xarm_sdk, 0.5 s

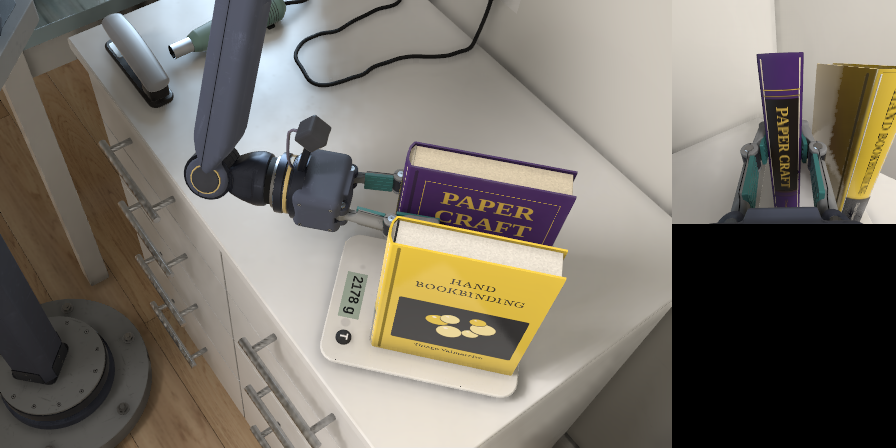R 640 -73 158, 100 -5 2, -5 -100 1, 31. Camera 594 -551 817, -5 56 -83, 99 16 4
arm.set_servo_cartesian([639.9, -73.2, 157.7, 13.1, -88.6, 163.9])
arm.set_gripper_position(279)

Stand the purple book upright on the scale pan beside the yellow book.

arm.set_servo_cartesian([640.0, -73.3, 157.6, 9.7, -88.6, 167.2])
arm.set_gripper_position(475)
